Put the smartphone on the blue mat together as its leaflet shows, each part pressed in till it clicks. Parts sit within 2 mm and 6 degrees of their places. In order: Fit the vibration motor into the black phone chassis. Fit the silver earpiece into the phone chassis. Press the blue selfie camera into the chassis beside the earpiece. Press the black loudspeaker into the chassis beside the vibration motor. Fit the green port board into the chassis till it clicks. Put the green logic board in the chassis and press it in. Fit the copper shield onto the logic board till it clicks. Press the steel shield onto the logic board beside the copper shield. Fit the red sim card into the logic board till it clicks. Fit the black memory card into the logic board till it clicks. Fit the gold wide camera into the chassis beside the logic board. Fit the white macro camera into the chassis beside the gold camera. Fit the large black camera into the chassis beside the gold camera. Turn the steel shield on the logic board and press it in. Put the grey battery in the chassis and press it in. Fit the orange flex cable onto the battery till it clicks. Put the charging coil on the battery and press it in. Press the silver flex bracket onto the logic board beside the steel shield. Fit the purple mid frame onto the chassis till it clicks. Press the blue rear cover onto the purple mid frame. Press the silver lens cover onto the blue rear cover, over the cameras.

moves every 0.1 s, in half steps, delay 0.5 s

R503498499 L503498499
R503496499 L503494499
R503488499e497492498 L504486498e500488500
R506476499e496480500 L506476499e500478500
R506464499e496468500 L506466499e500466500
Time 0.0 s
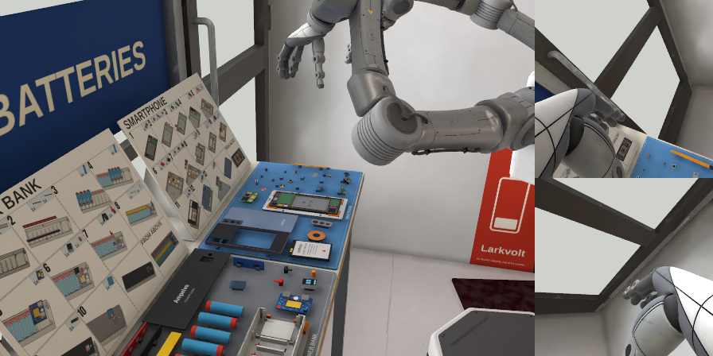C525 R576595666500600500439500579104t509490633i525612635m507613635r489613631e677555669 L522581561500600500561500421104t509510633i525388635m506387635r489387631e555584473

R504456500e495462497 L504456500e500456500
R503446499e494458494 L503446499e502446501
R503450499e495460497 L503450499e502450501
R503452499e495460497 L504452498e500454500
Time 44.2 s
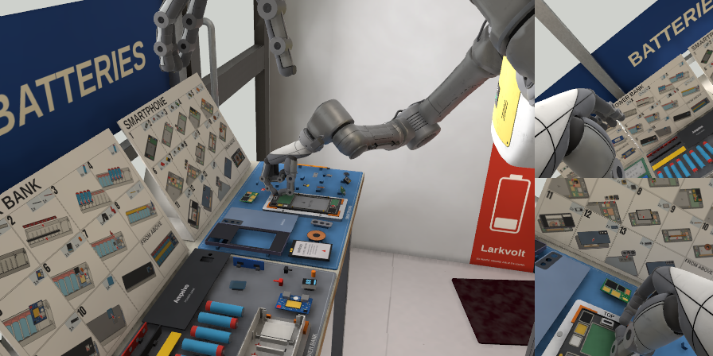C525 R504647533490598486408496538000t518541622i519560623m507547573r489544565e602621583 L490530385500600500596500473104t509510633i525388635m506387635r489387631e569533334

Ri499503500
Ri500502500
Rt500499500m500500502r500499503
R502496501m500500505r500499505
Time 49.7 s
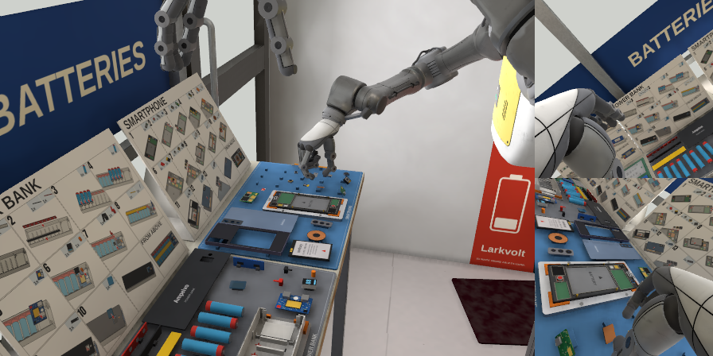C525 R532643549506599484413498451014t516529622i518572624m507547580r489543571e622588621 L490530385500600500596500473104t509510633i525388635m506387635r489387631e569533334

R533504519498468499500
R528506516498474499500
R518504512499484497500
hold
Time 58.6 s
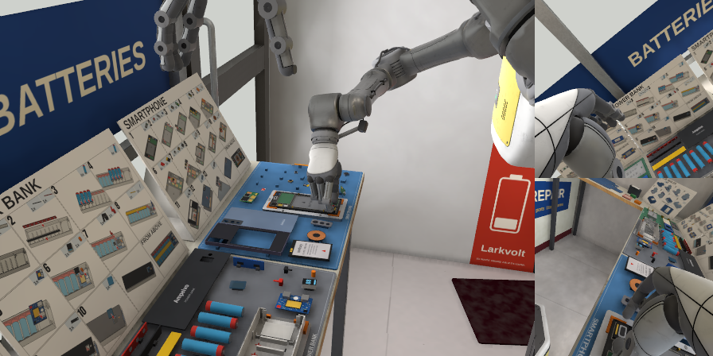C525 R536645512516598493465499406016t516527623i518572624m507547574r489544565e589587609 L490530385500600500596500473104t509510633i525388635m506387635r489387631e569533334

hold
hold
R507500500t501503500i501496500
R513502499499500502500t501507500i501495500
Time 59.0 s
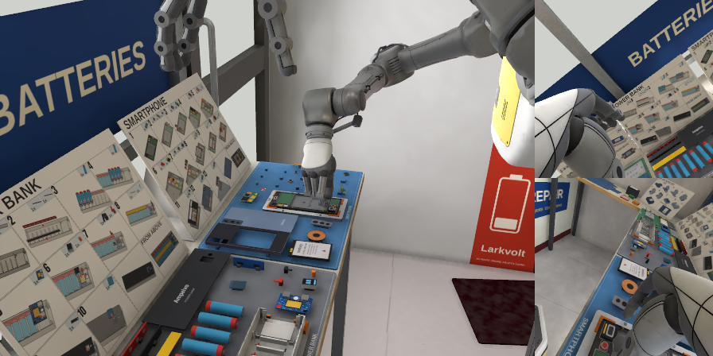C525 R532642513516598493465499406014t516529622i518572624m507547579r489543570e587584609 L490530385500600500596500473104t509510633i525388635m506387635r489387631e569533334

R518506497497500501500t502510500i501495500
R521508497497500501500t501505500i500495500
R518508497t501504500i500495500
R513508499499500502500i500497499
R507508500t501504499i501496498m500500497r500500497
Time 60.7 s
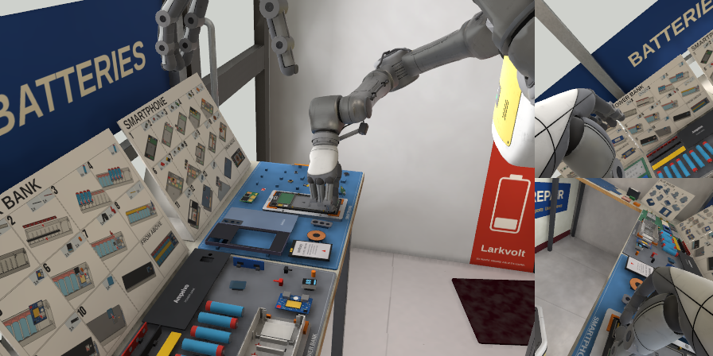C525 R536646512514599491465497406000t518540621i519561623m507547580r489543571e590588609 L490530385500600500596500473104t509510633i525388635m506387635r489387631e569533334

hold
R504506500t499498502i499502502m499500500r500501500
R504500500t499495502i499505502m499500502r500499504
R505490503t498490503i498510503m500500502r500499506
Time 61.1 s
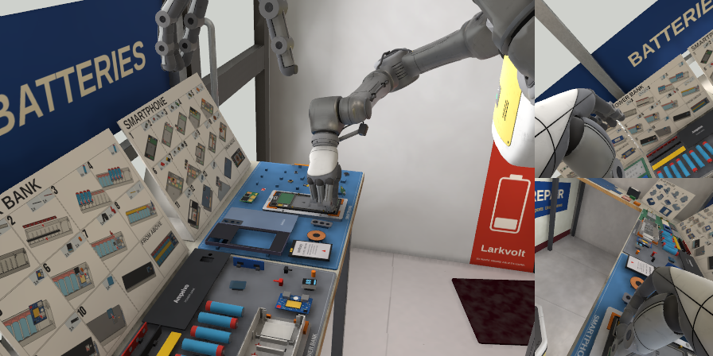C525 R536647513514599491465497406000t519543620i520559621m507547574r489544566e590588609 L490530385500600500596500473104t509510633i525388635m506387635r489387631e569533334

R506480509498498499500t497485502i498514502m500498505r500499505
R508476529500490500500t497485501i498514501r500500503
R510480554500480500500m500499504
R513488575501472498500m500502503
R515494588501468498500m500502502
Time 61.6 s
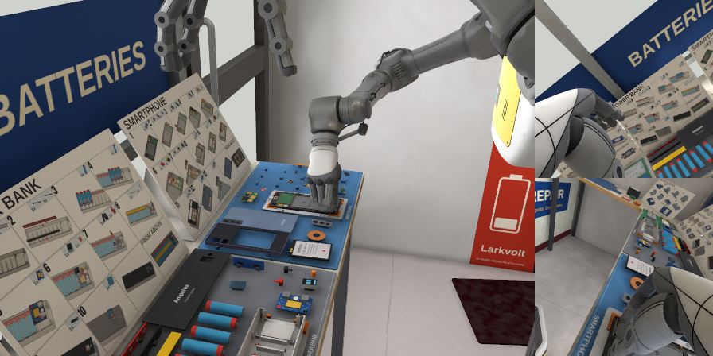C525 R536646513515599491465497406000t518539621i519563623m507547574r489544568e590588609 L490530385500600500596500473104t509510633i525388635m506387635r489387631e569533334

R514498585501470498500
R513500575501474498500
R511504557503478499500
R510508540503484499500
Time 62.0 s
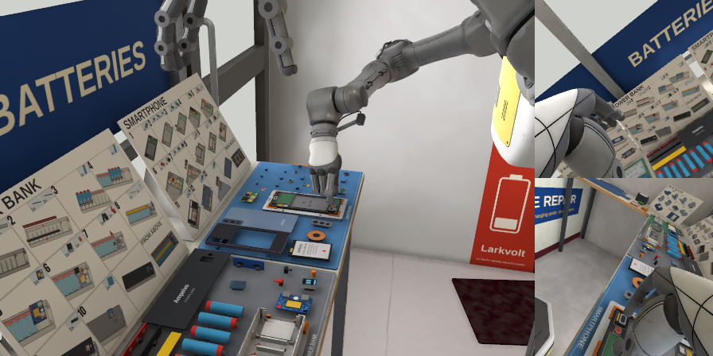C525 R538643520516599493475497403019t516525622i517576624m507545579r489543571e591582612 L490530385500600500596500473104t509510633i525388635m506387635r489387631e569533334

R505506522501492498500
hold
hold
hold
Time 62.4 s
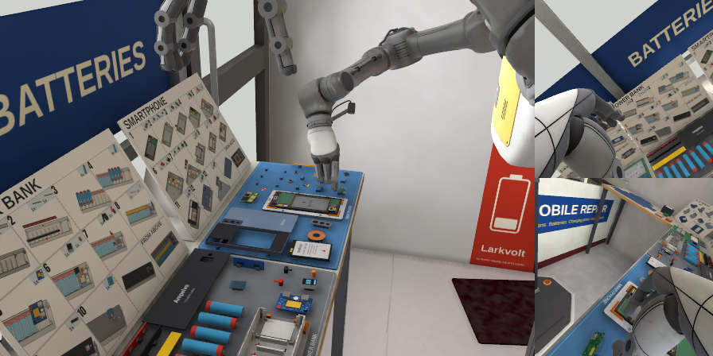C525 R540643537517599497495498400022t515524622i517577624m507547580r489544571e595574618 L490530385500600500596500473104t509510633i525388635m506387635r489387631e569533334

R509502501500504514500t500501500i500499500
R516504501502508530500
R522504502503508535500
R523504501502508537500e560500522
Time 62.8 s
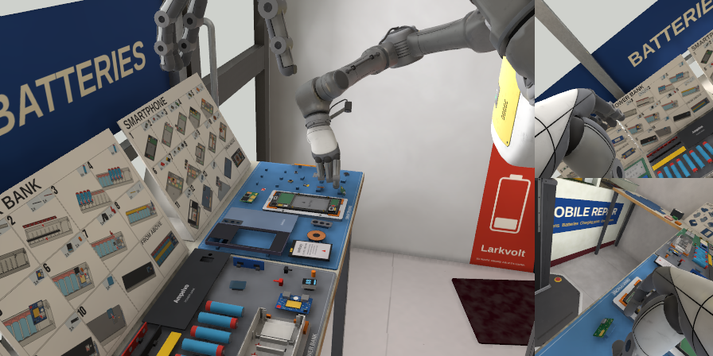C525 R541644541517598498500498400022t515524622i517577624m507547580r489544571e596574618 L490530385500600500596500473104t509510633i525388635m506387635r489387631e569533334

R522504500501508536500e565510518
R519506500501508536500e568522513
R519508500502510537500e572534506
R518510497503510535500
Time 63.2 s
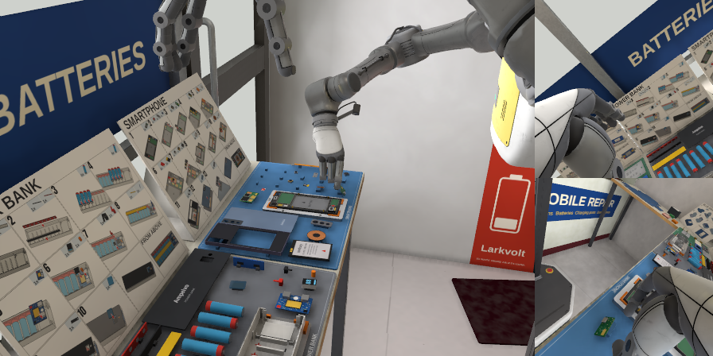C525 R542644541501600500496500400021t515525622i517576624m507547580r489544571e604574622 L490530385500600500596500473104t509510633i525388635m506387635r489387631e569533334

R516510498503506525500
R510512499502502516500
R504512500
R502510501
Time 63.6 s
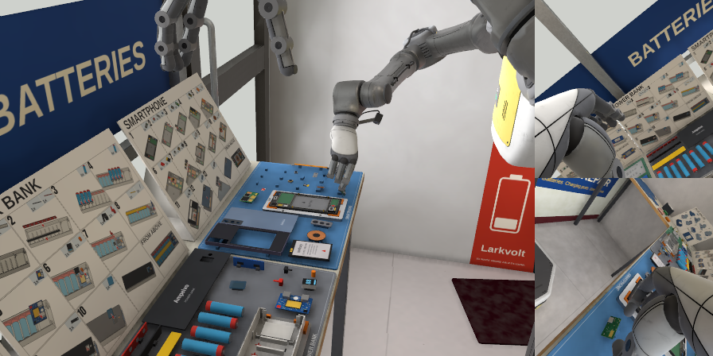C525 R544646541479598502491500400020t515525622i517576624m507547580r489544571e614576624 L490530385500600500596500473104t509510633i525388635m506387635r489387631e569533334

hold
R502502501
Rt500502500i500498500
Rt501505500i501495500
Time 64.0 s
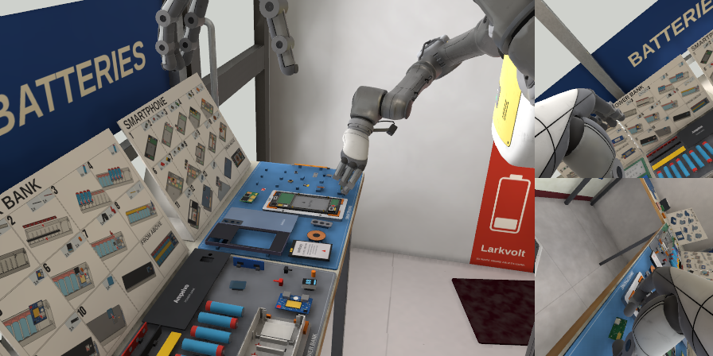C525 R546648541464593505487500401020t515525622i517576624m507547580r489544571e625582624 L490530385500600500596500473104t509510633i525388635m506387635r489387631e569533334

R503498499t501508500i501492500
Rt501505500i501495500
Rt500501500i500499500
Rt500501499i500499499m500500498r500500499
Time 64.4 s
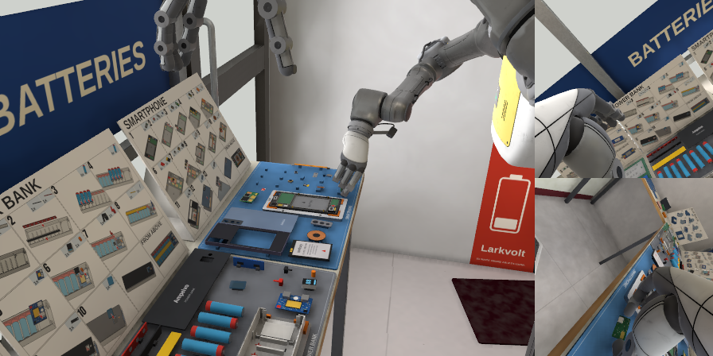C525 R546649541464593505487500401020t515525622i517576624m507547580r489544571e626584624 L490530385500600500596500473104t509510633i525388635m506387635r489387631e569533334

Rm500500497r500500498
Rt500503499i500497499m500500497r500500497
Rm500500498
R502498501
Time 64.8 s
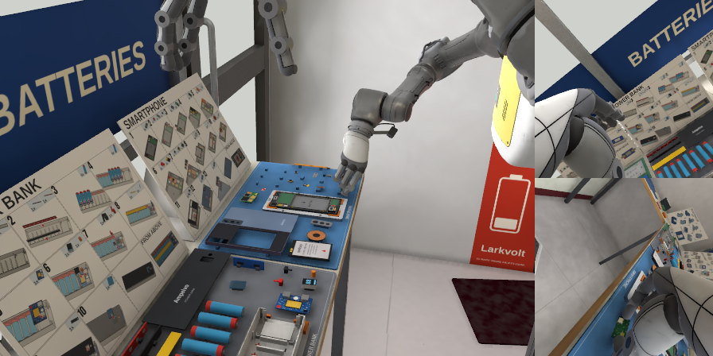C525 R546649541464593505487500401014t516529623i518571624m507547580r489544571e626584624 L490530385500600500596500473104t509510633i525388635m506387635r489387631e569533334

R502496501m500500499
R502494501499500497500r500501499
R499492502500500493500
R499492502497500482500
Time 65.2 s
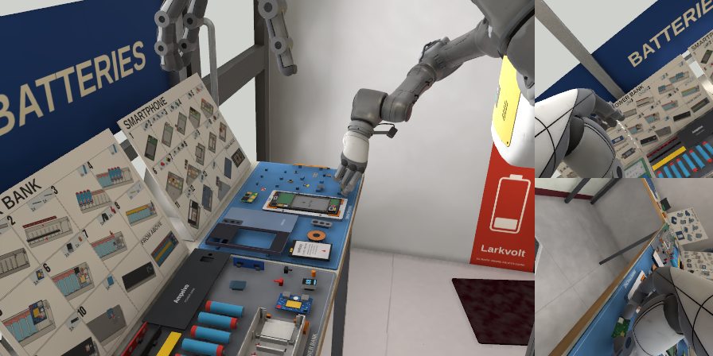C525 R546649541464593505487500401014t516529622i518571624m507547577r489544569e626584624 L490530385500600500596500473104t509510633i525388635m506387635r489387631e569533334

R497492501495500471500
R496490502494500465500
R495490504495500463500
R496490502495500463500
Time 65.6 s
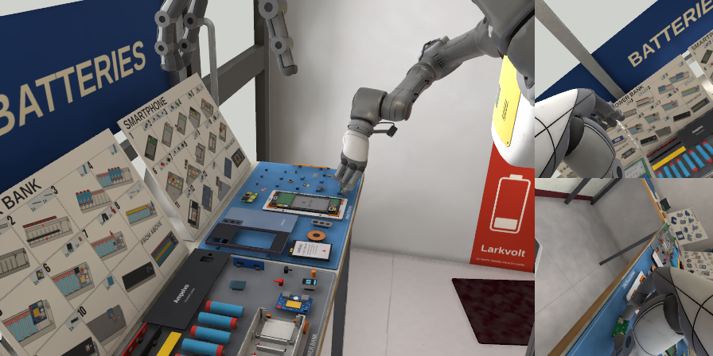C525 R546648541465594504487500401011t517531622i518570623m507547576r489544568e626583624 L490530385500600500596500473104t509510633i525388635m506387635r489387631e569533334

R497490501495500463500
R496490500494502465500
R496492502495502468500
R499494502497500479500
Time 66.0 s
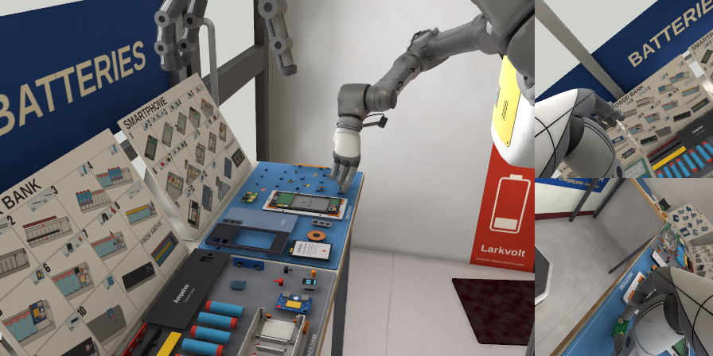C525 R546647541485599501487499401011t517531622i518570623m507547576r489545567e616577625 L490530385500600500596500473104t509510633i525388635m506387635r489387631e569533334

Rt500501500
R503498499499500497500
hold
Rt500501500i500498500
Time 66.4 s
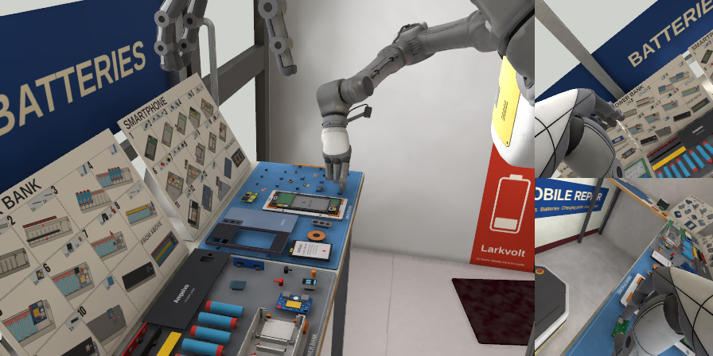C525 R546645541513599497486499401011t517531622i518570623m507547576r489545567e604572622 L490530385500600500596500473104t509510633i525388635m506387635r489387631e569533334

R503500502
R510498506
R520496513
R530502517
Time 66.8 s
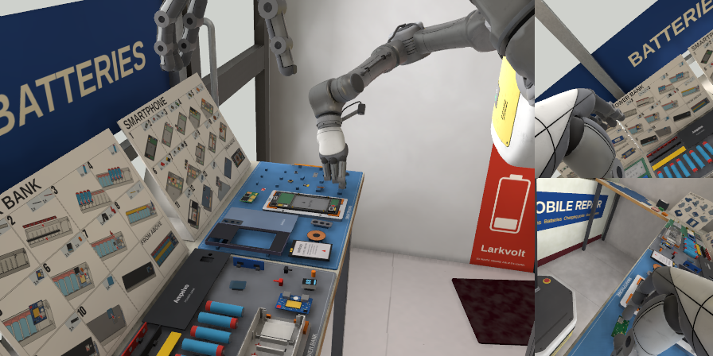C525 R546645541517598496486499401011t517532622i518570623m507547576r489545567e602572622 L490530385500600500596500473104t509510633i525388635m506387635r489387631e569533334

R535510520
R526516515
R515520510
R507516504
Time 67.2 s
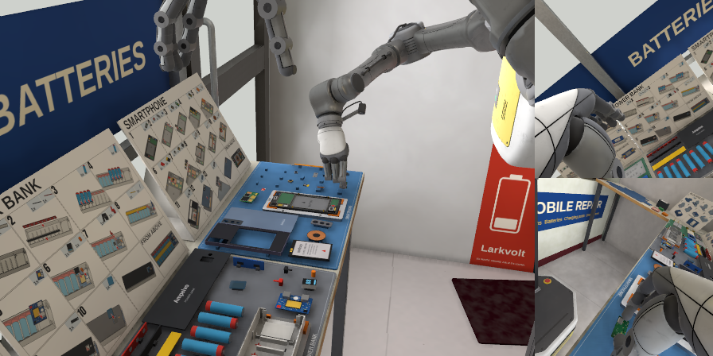C525 R547645542517598496486499401011t517531622i518569624m507547576r489545567e603572622 L490530385500600500596500473104t509510633i525388635m506387635r489387631e569533334

R502510501
R502508501
R503506499
hold
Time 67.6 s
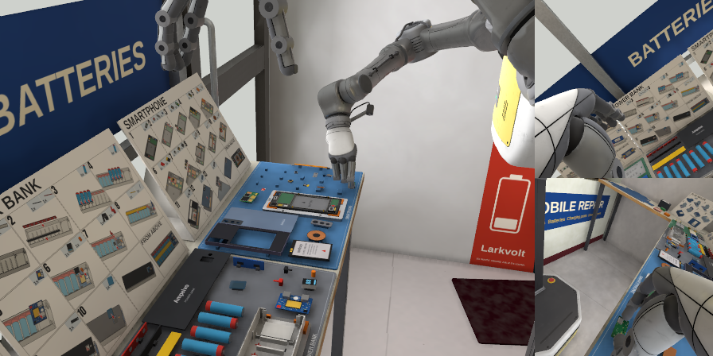C525 R552647545517598496486499401011t517531622i518569624m507547576r489545567e608571624 L490530385500600500596500473104t509510633i525388635m506387635r489387631e569533334

R502500501t500502500
Rt499500500i500501500m500500501r500499501
Rt499496500i499505500m500500502r500499503
Rt499494500i499507500m500499503r500499504
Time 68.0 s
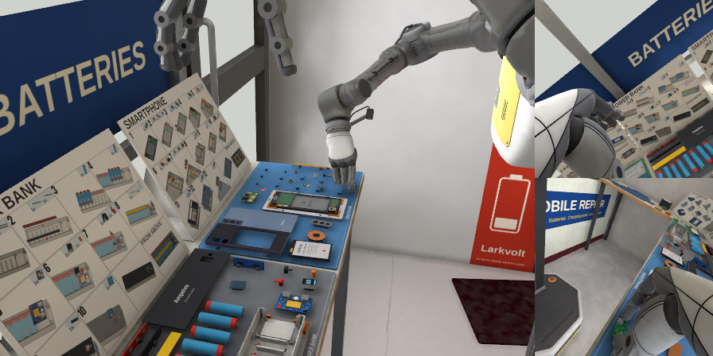C525 R552650545517598496486499401011t517531622i518569624m507547576r489545567e609572624 L490530385500600500596500473104t509510633i525388635m506387635r489387631e569533334

Rt499493500i499507500m500500502
Rt499494500i499506500m500500502
Rt499495500i499504500
hold
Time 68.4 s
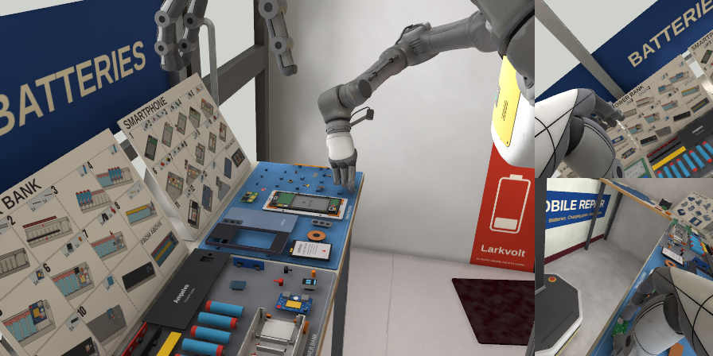C525 R552650545517598496486499401011t517531622i518569624m507547576r489544568e609573624 L490530385500600500596500473104t509510633i525388635m506387635r489387631e569533334

Ri500502500m500500501
R503498502t500499501i500501500
R503496502t500502501i500498500m500500499r500500498
R503492499t500502500m500500497r500500497
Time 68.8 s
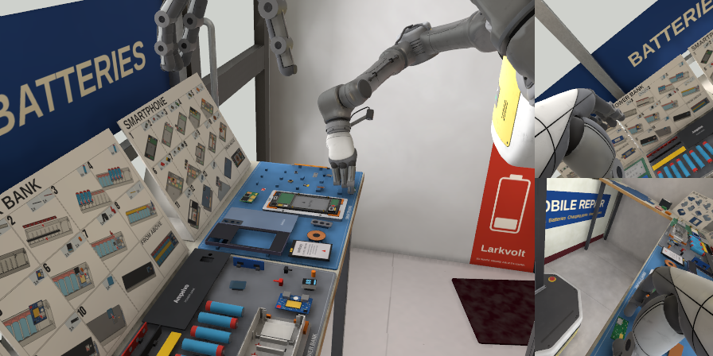C525 R552650545517598496486499401021t516525622i517577623m507547579r489543571e609573624 L490530385500600500596500473104t509510633i525388635m506387635r489387631e569533334

R503490499
Rm500500501r500500502
hold
hold
R502492501500502500500t499497500i499503500
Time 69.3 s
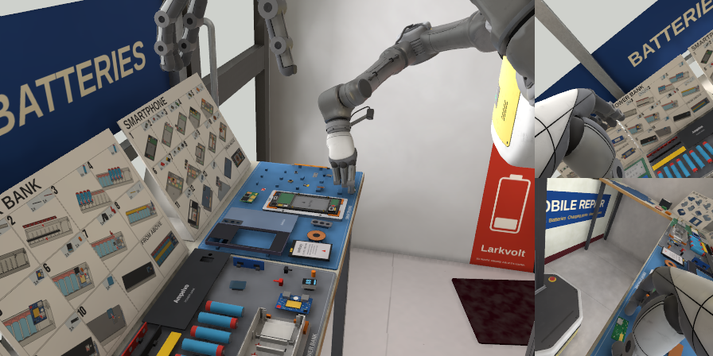C525 R552650545517598496486499401022t515524622i517578623m507547580r489543570e609572624 L490530385500600500596500473104t509510633i525388635m506387635r489387631e569533334

R502488501500508500500t500501500i500499500
R502488504500518500500t501504500i501495500
R504492505500528500500
R504494505499534502500t501504500i501495500
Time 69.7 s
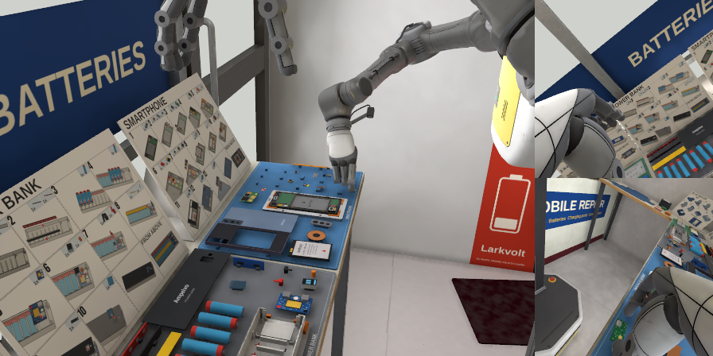C525 R552649545517598496486499401020t516525622i517576623m507547580r489543571e609572624 L490530385500600500596500473104t509510633i525388635m506387635r489387631e569533334

R504496505499536502500t500504500i500496500
R503496507500536500500t501504500i500496500
R504496505500534500500t500501500i499500500
R504496505501534503500t500501500i500498500m500500499r500500498
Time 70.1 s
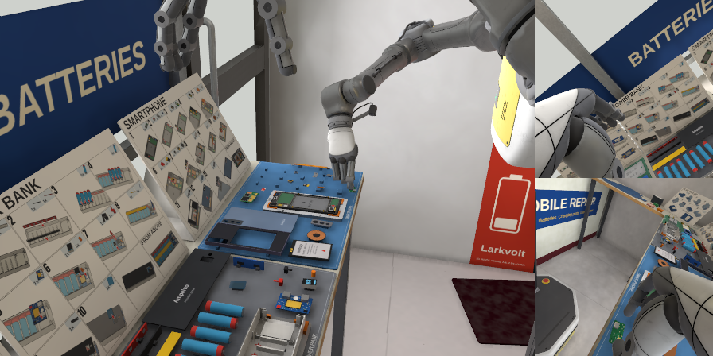C525 R552647545517598495477499403018t516527622i518574623m507547580r489543572e611571625 L490530385500600500596500473104t509510633i525388635m506387635r489387631e569533334

R504498505501534503500i500499500m500500501r500500499
R505498503499534502500m500500501
R504498505499534502500t500502500i500499500m500500499r500500499
R504498505499536502500m500500497r500500498
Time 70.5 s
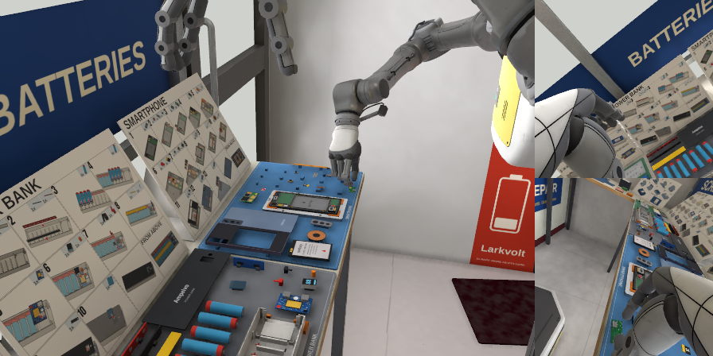C525 R552646546515598491453499412010t517531622i518569623m507547580r489543572e618570627 L490530385500600500596500473104t509510633i525388635m506387635r489387631e569533334

R502498504500536500500i500498500
R505498503500534500500t500500501i500499500m500500502r500500502
R505498503502534501500i500501500
R505498503502534501500i500501500
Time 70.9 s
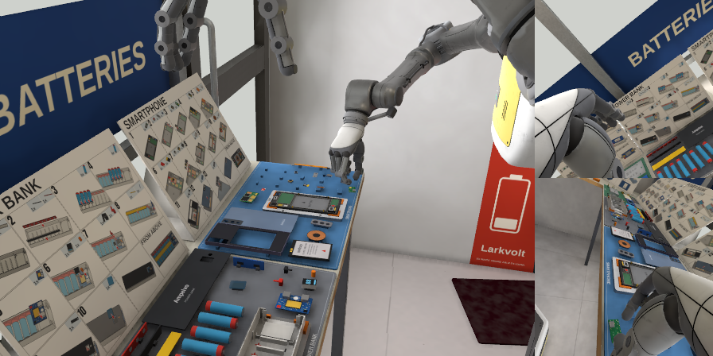C525 R553645547512598487432499426010t517532622i518569624m507547580r489543570e627573628 L490530385500600500596500473104t509510633i525388635m506387635r489387631e569533334

R503498502502534501500
R502500504502534501500
R504500505499534502500t500501499e528542475
R504498505499534502500
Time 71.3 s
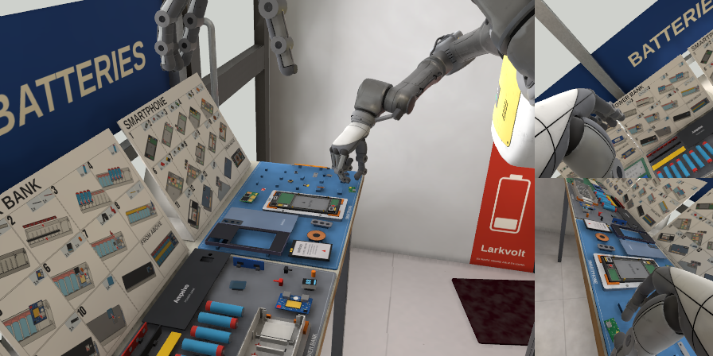C525 R553645548509598484416499446008t517533622i518567624m507546579r489543570e635580626 L490530385500600500596500473104t509510633i525388635m506387635r489387631e569533334

R505498503502536501500
R503498502502536501500
R503498502502534501500
R502498504502534501500
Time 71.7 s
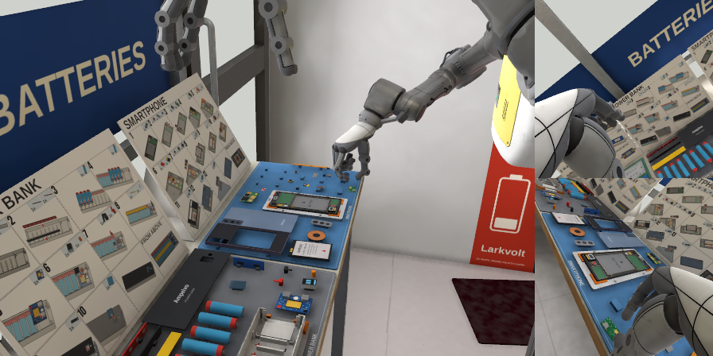C525 R553645548504598483405499469009t517533623i518568624m507547580r489543571e642589622 L490530385500600500596500473104t509510633i525388635m506387635r489387631e569533334

R505500503501532498500
R503500502501520498500
hold
hold
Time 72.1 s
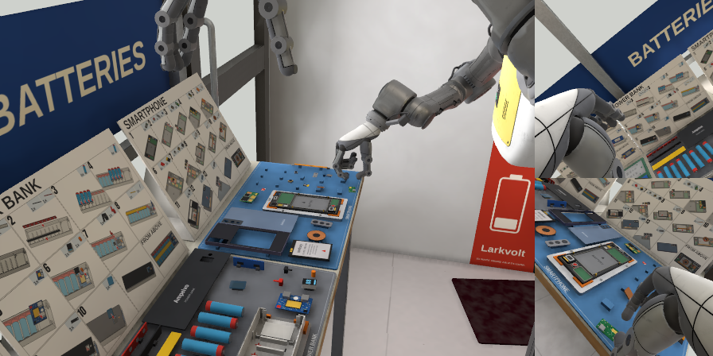C525 R553644549499598482400498495008t517534622i518568624m507547580r489543571e648599616 L490530385500600500596500473104t509510633i525388635m506387635r489387631e569533334

hold
hold
R501506491500498500500
R502514482500496500500
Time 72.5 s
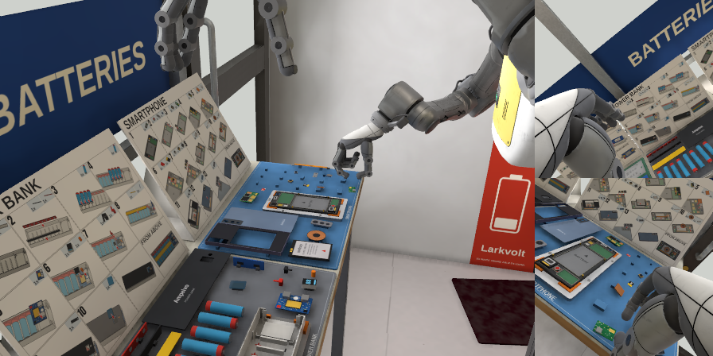C525 R553644550496598483401498513008t517534622i518568624m507547580r489543571e650607609 L490530385500600500596500473104t509510633i525388635m506387635r489387631e569533334

R501520479502494501500
R500520481501494503500
R500516488499496502500
R502512497
R503510499e499498502
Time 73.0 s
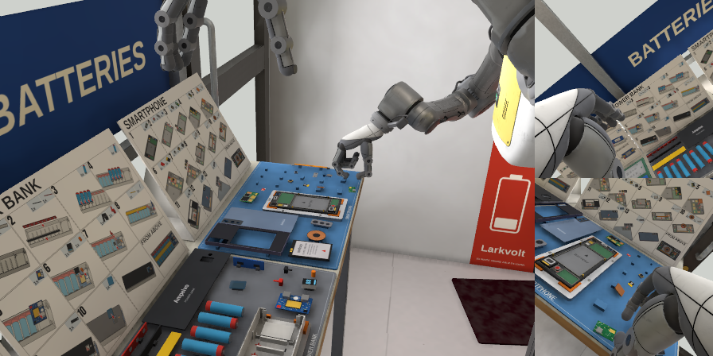C525 R553645549496598483401498512008t517534622i518568624m507547580r489543571e650608609 L490530385500600500596500473104t509510633i525388635m506387635r489387631e569533334

R504508500
R503504502
hold
Rt500499501
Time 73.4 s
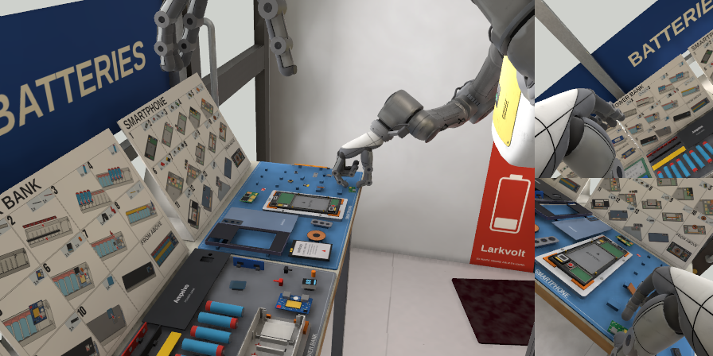C525 R553649545496599483400498509008t517534622i518568624m507547580r489543571e650611606 L490530385500600500596500473104t509510633i525388635m506387635r489387631e569533334

Rt500500501i500499501
Rt500504501i500496501
Ri500495500
Rt501505500i501494500
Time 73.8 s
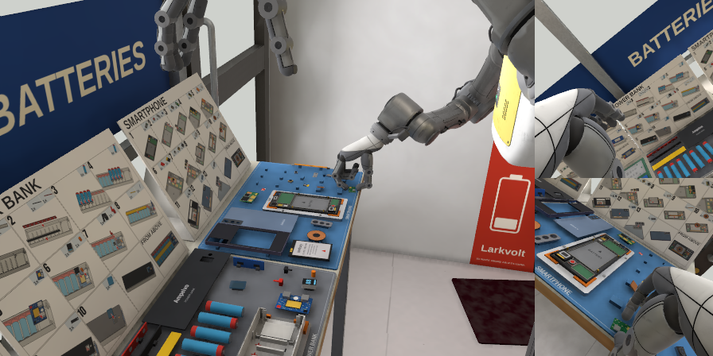C525 R553650545496599483400497509008t517534622i518569623m507547580r489543571e650610606 L490530385500600500596500473104t509510633i525388635m506387635r489387631e569533334

Ri500496499m500500499r500500499
Rt500504499i500497499m500500497r500500497
Ri500497499
R502502501m500500496r500500497
Rr500501497
hold
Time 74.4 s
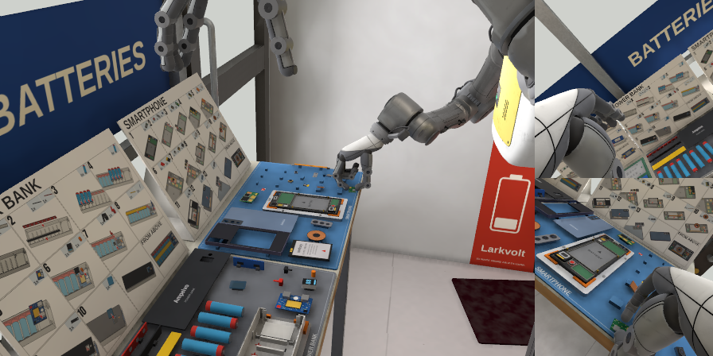C525 R553650545496599483400497509003t517537622i518565624m507547580r489543571e650610606 L490530385500600500596500473104t509510633i525388635m506387635r489387631e569533334

R502500501m500501498r500501498
R502498501
R502496501
R502494501
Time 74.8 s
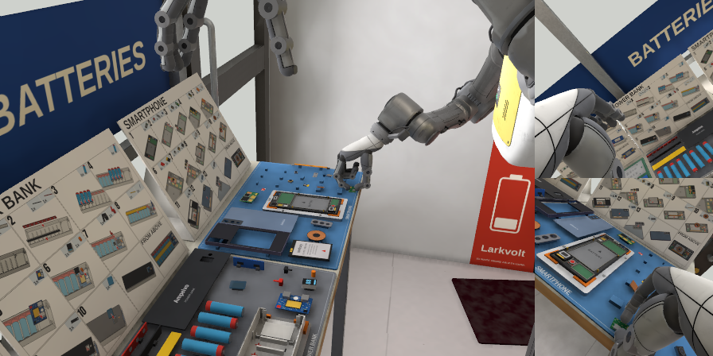C525 R553650545496599483400497509001t518538622i519564624m507547577r489543568e650610606 L490530385500600500596500473104t509510633i525388635m506387635r489387631e569533334

R502490501
R503488502
R503486502
R502486501
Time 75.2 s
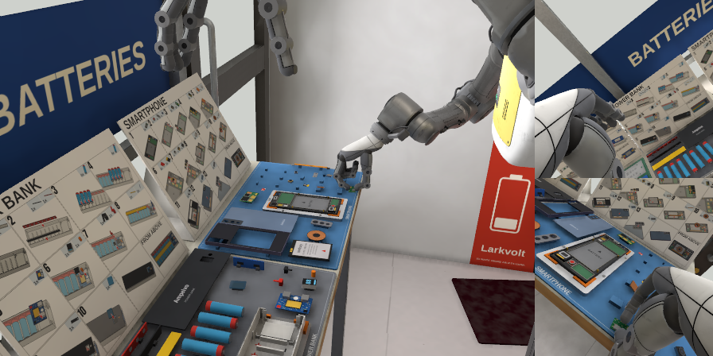C525 R553650545496599483400498509001t518538622i519564624m507548574r489545566e650610606 L490530385500600500596500473104t509510633i525388635m506387635r489387631e569533334

R502486501
hold
hold
hold
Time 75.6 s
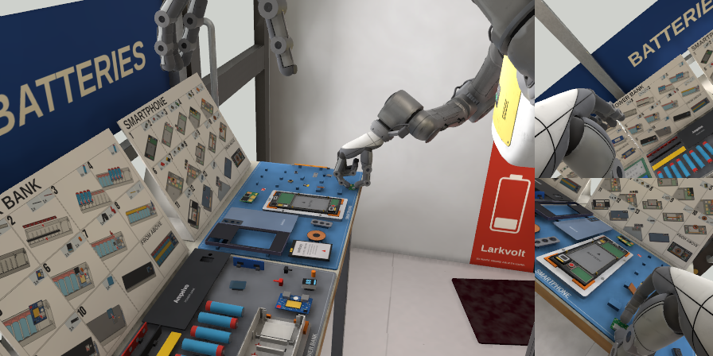C525 R553648545496598483400498509001t518538622i519564624m507548574r489545566e649610607 L490530385500600500596500473104t509510633i525388635m506387635r489387631e569533334

R498492492
R490486482500502500500
R480488468500504500500
R473494454500506500500
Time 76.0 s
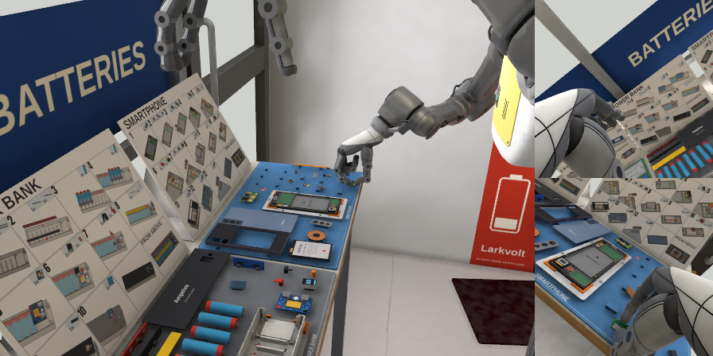C525 R553646545496598483400498509001t518538622i519564624m507548574r489545566e648609607 L490530385500600500596500473104t509510633i525388635m506387635r489387631e569533334

R464496441500508500500
R460498434500510500500
R464500438501508498500e428540442
R470500447500508500500e440528452
R479504463i501497498
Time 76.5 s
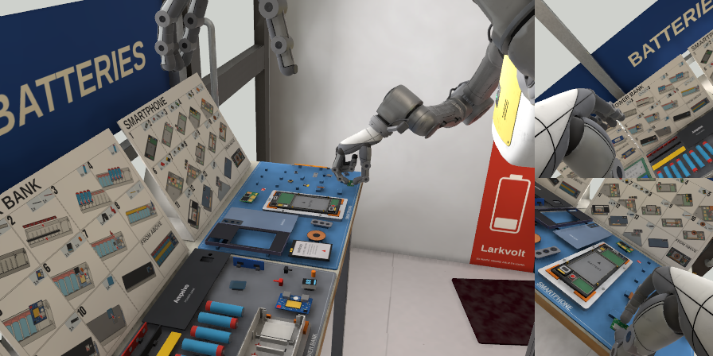C525 R551644541496598483401498510001t518538622i519564624m507548574r489545566e644613605 L490530385500600500596500473104t509510633i525388635m506387635r489387631e569533334

R488506478
R497506491500502500500
R501508498
R502508501
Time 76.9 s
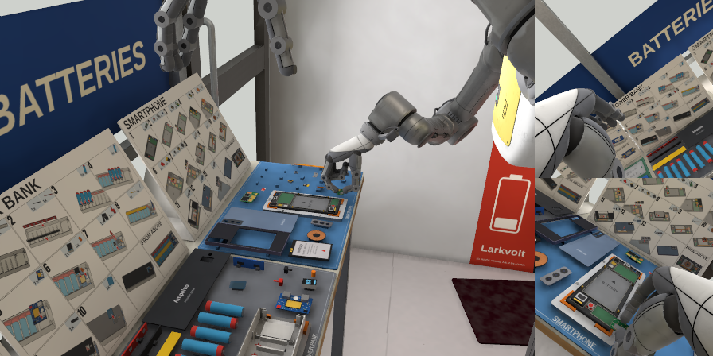C525 R542644528496599484401498516001t518539622i519564624m507548574r489545566e629623593 L490530385500600500596500473104t509510633i525388635m506387635r489387631e569533334

R502506501
hold
Ri500498499
Rt500501500i500499500
